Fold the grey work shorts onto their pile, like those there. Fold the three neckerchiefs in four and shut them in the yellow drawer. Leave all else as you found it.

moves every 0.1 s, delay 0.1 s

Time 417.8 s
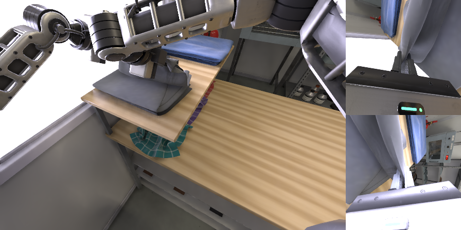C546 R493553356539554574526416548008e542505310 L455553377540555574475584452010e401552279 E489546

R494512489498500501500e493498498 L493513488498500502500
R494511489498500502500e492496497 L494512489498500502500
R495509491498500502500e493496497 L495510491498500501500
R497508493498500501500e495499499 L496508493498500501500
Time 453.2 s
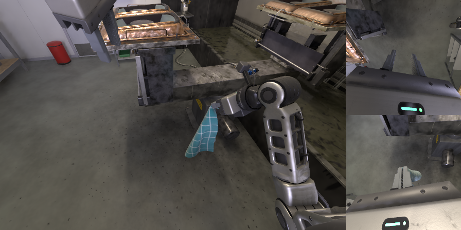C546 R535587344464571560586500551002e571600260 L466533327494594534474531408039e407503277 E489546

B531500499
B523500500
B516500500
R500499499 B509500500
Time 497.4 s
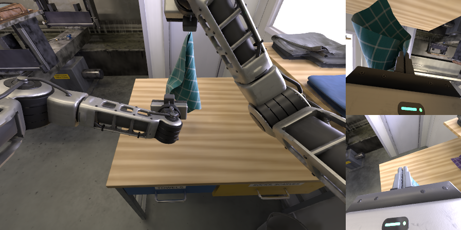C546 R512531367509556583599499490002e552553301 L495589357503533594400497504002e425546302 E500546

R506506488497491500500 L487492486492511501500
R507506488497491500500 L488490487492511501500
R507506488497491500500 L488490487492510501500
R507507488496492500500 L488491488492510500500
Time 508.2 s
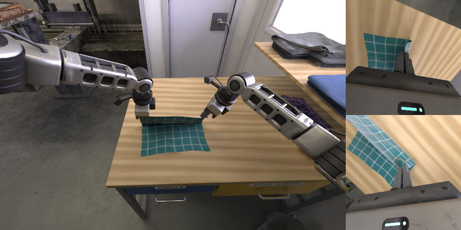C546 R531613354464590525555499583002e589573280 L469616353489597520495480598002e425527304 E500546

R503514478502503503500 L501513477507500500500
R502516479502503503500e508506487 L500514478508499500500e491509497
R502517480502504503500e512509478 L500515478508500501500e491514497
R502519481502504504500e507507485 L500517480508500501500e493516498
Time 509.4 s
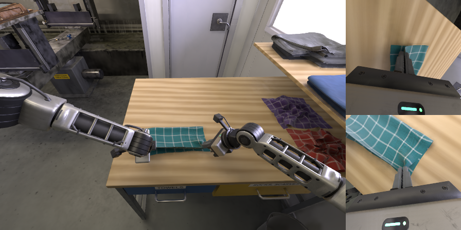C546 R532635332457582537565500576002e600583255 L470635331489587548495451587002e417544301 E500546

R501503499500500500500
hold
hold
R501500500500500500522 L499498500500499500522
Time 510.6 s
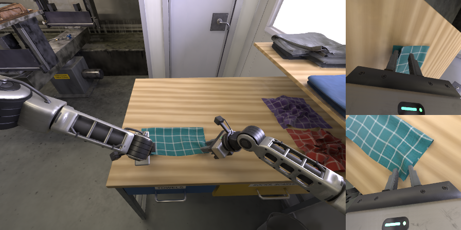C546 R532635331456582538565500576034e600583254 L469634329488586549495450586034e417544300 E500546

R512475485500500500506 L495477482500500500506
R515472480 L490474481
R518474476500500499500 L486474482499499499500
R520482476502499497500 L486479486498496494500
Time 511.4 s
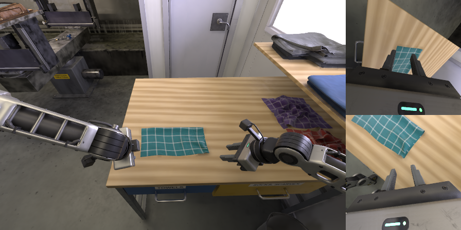C546 R547620315462582543563489577040e617568241 L461617317499590544478457588040e400534293 E500546

R522498479507498494500 L492490493495491486500
R523498480507497494500 L492490494495491486500
R524499480507497494500 L492491494496492486500
R524498481507498494500 L492491495496492486500
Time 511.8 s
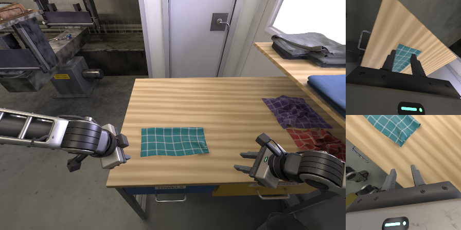C546 R557619306467580550558475577040e624553233 L458612314512592538459470586040e387532282 E500546

R524498481507498494500 L492492496496491486500
R523499481507497494500 L493492497495491486500
R523499482506497494500 L494493497495492486500
R524499482506498494500 L493493498496492487500
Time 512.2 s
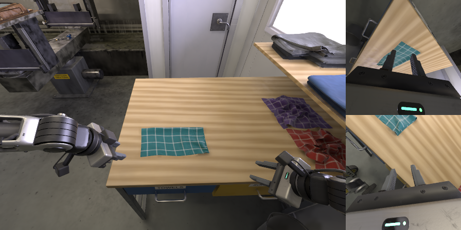C546 R567618297472577557552463577040e628532233 L454608312526590534444486581040e378532270 E500546

R525499483507498494500 L493493498496491487500
R525501483508496491500 L493493500498492490500
R526505483507495489500 L492493501500493494500
R526513483507495487500 L492494501501493497500
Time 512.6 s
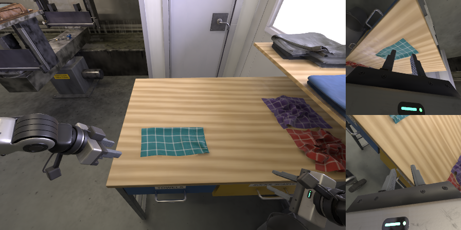C546 R577618289478574563544450574040e627520235 L451605312537586535433499574040e373532260 E500546

R527521483507495486500 L492494501501493498500
R527528483507494485500 L493495500501493499500
R527533484506494485500 L493495501502493499500
R527539484506494486500 L493495501502492498500
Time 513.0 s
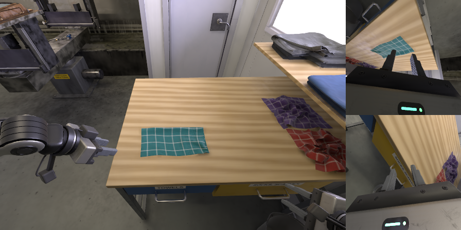C546 R589628282488571569526435572040e627523233 L448603312535585540426500567040e371532254 E500546

R527542485506495486500 L493495501502493498500
R525540486506495487500 L493496500502494499500
R521535488505496489500 L494497500501494499500
R516527491504497491500 L496498501501496499500
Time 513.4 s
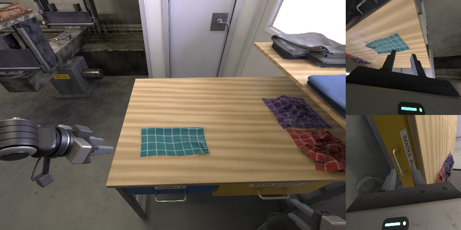C546 R599645276495566575506426567040e627539229 L445601312533583546419500559040e370533250 E500546

R512519494502498494500 L498499501501497500500
R507510497501499497500
L500500500
hold
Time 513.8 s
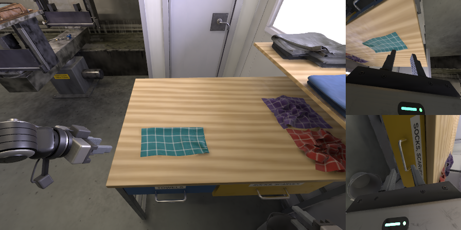C546 R604652273498564577499423564040e626547226 L444601312532582548417499556040e369533248 E500546

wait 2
E497501
E481507
E452517
E421529
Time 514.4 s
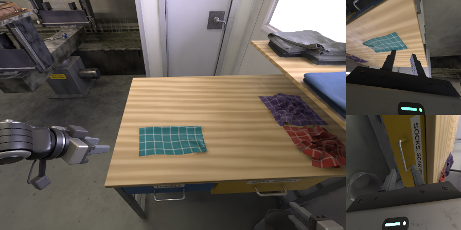C547 R602651278495564576497423564040e626547231 L441600310530582549415499553040e369533244 E498547

E400536
E399537
E419529
hold
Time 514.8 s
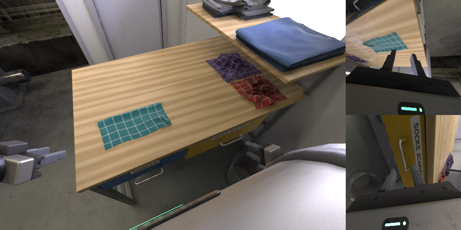C555 R575648316466564569472423558040e615544282 L414597284509582557401499516040e373530195 E475555

hold
hold
hold
hold
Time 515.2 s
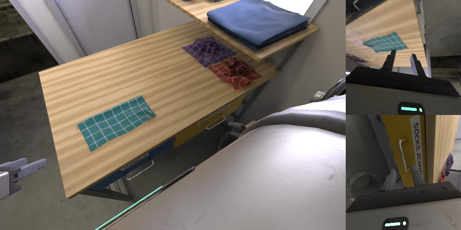C558 R564648325458564564465423554040e608543296 L408596275502582557400499504040e378529181 E468557

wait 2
R496505505501500500497
R491512510501500500493
R486518516501500501500
R483522520501500501496
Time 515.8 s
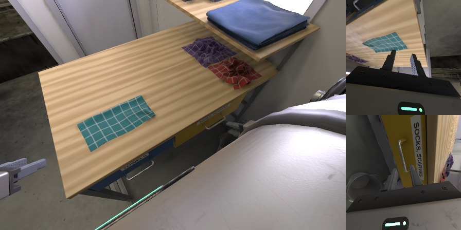C558 R562650327458564565465423553033e608546296 L408596275502582557400499504040e378529181 E468557

R482524524502500501500
R483524524
R486519520
R490513515
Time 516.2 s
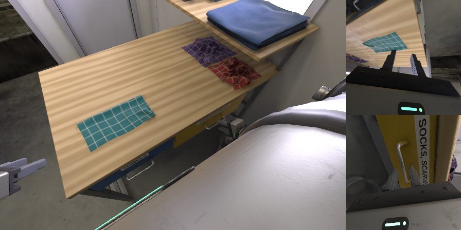C558 R555660337457562566467421552029e603558294 L408596275502582557400499504040e378529181 E468557

R495507507
hold
R501500500
hold
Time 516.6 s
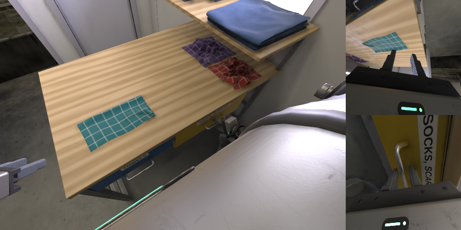C558 R553663341457562566466421552029e601563294 L408596275502582557400499504040e378529181 E468557

R500500500500500500471
hold
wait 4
R502499496
R505499492
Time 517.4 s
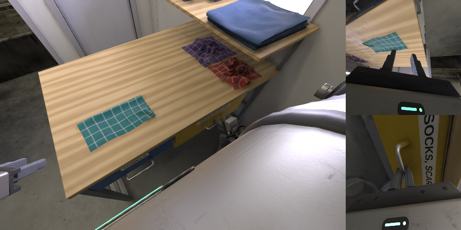C558 R553664341458562566466422552010e601563293 L408596275502582557400499504040e378529181 E468557

R510499484
R516499476
R520501469
R520502469
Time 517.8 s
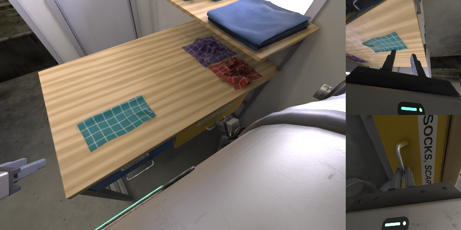C558 R555663338457560567467420550010e602562292 L408596274502582557400500504040e378529181 E468557

R518502473
R514502478
R511502484
hold
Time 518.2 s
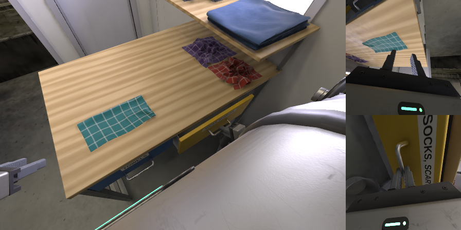C558 R559663331457560567467420550010e604561291 L408597275502582557400500504040e378529181 E468557

hold
R507502489
hold
R510502485
R514502479496500498500
R518502472495500497500
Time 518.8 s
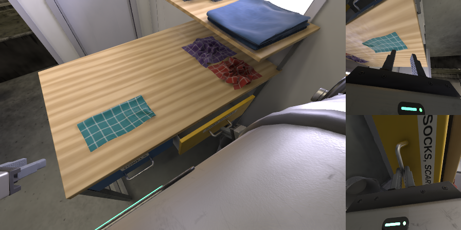C558 R560663329457560567467420550010e604561290 L408597274502582557400500504040e378529181 E468557

R521502468495500497500
R523503465494500497500
R523503465494500497500
R523503465494500496500
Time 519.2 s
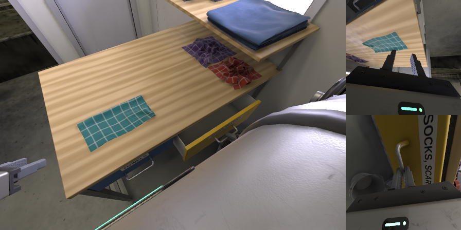C558 R566663320459564565465423554010e606558289 L408597275502582557400500504040e378529181 E468557

R523503464493500496500
R523503464493500496500
R523503464493500497500
R523503464493500497500
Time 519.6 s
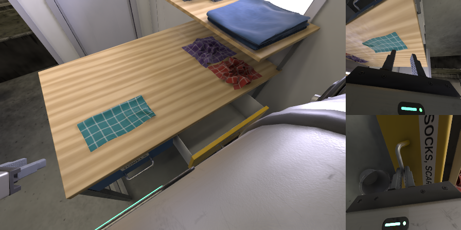C558 R572663311461568562463427557010e608556288 L408597275502582557400500504040e378529181 E468557

R523504465493500496500
R521504469
R517504474495501497500
R513504480
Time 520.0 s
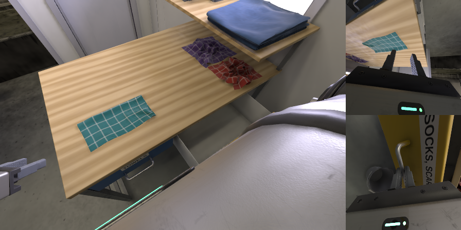C558 R578663302462571559461430560010e609555287 L408597275502582557400500504040e378529181 E468557

hold
R508504488496500498500
hold
R508504487
R512504482495500498500
R516504476494500497500
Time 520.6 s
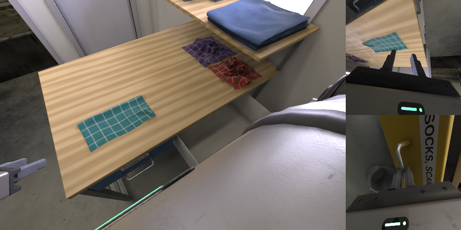C558 R578663301463572559461430560010e609554286 L408597275502582557400500504040e378529181 E468557

R519504472494500497500
R518504473494500497500
R514504479
hold
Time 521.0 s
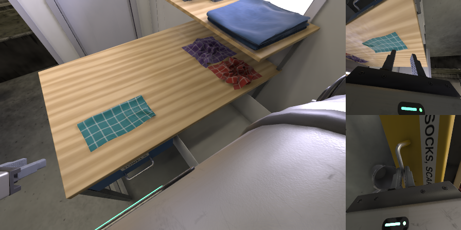C558 R582663296464574557460432562010e610554285 L408597275502582557400500504040e378529181 E468557

R508504488
hold
R509504487
R512504482
R516504476495500498500
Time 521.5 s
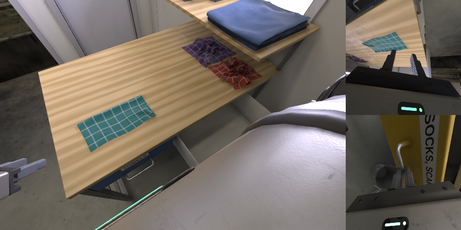C558 R583663294464574557459433562010e610554285 L408597275502582557400500504040e378529181 E468557

R518504473
R518504473495500497500
R514504478
hold
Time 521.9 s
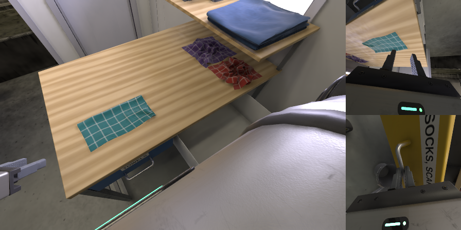C558 R586663288464575556459434563010e610554283 L408597275502582557400500504040e378529181 E468557

hold
R511504484
R514504479495501498500
R517504475495501497500
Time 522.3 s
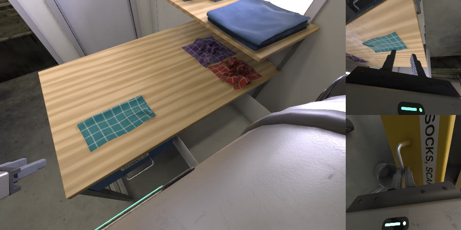C558 R587663287464575556459434563010e610554283 L408597275502582557400500504040e378529181 E468557

R516504475495501497500
R513504480
hold
hold
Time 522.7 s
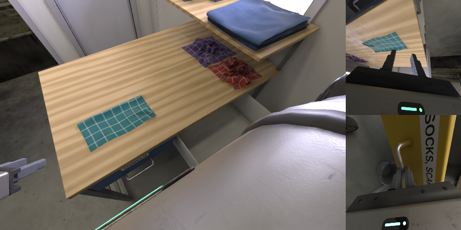C558 R590663283466576555458435564010e611555281 L408597275502582557400500504040e378529181 E468557

R504502493498500499500
R501500498499500500500
R501500499500500500500
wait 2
R501500499500500500520
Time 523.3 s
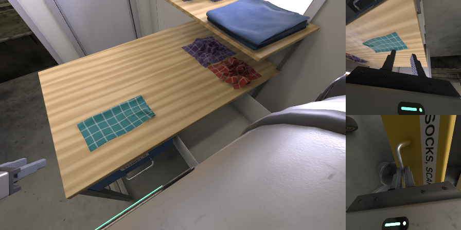C558 R590663283465576555458435564010e610555281 L408596275502582557400500504040e378529181 E468557

hold
hold
hold
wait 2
R503495494 L499500499
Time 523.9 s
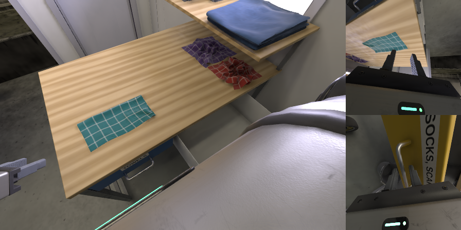C558 R590663283465576555458435564030e610555281 L408596275502582557400499504040e378529181 E468557

R507489489 L498500498
R509482485 L496500496
R508474486500501501503 L494500495
R502462491499504505500 L491500493
